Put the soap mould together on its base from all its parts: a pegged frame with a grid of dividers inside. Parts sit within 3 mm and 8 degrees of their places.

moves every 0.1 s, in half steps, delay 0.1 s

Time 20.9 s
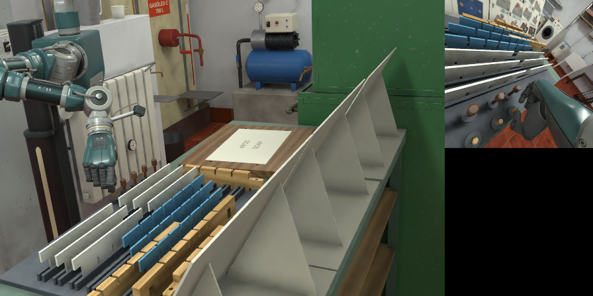C520 R428628544501600502513502401008t518531607i518563607m506544574r490540566l478539560e345552562

R499520503498500501500
hold
R499504503
hold
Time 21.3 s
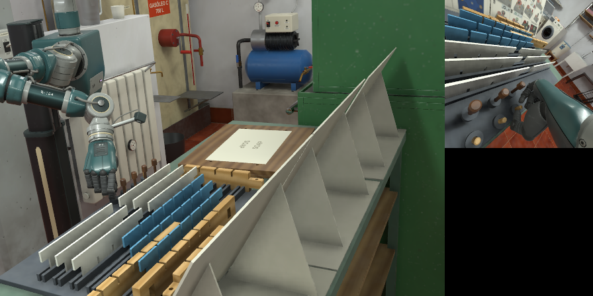C520 R428633544501600501513501401008t518531607i518563607m506544574r490540566l478539560e346553561

Rt500505500i500496501
hold
Ri501495500
Ri501494500
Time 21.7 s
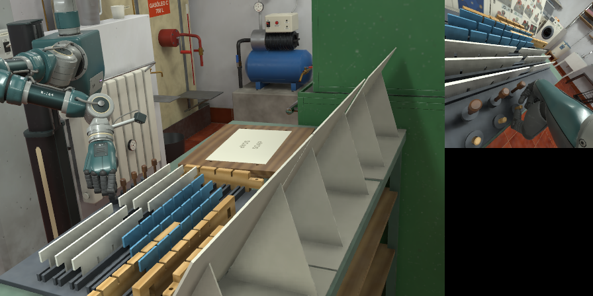C520 R428633544501600501513501401003t518534607i518561608m506543574r490540566l478539560e346553561

Rt500501500i501495500
Rt500501500i500495500
Rt500499499i500499499
Rt500500498i500498498m500500499r500500499l500500499
